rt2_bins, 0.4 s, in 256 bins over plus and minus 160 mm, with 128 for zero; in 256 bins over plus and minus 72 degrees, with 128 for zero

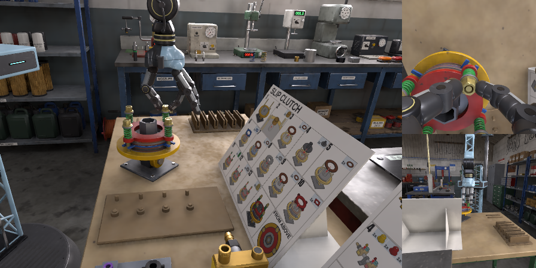R 660 202 1028, 0 1 -100, 98 22 0, 15, tips 0 -20 175, 30 94 176, 0 18 178, -30 100 175. Base. Camera 991 -570 1308, -24 88 -41, 96 28 4

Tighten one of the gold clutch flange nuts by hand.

0 128 128 129 127 128 128 225 128 127 128 128 130 127 128 131 128 128 130 127 128 128 128
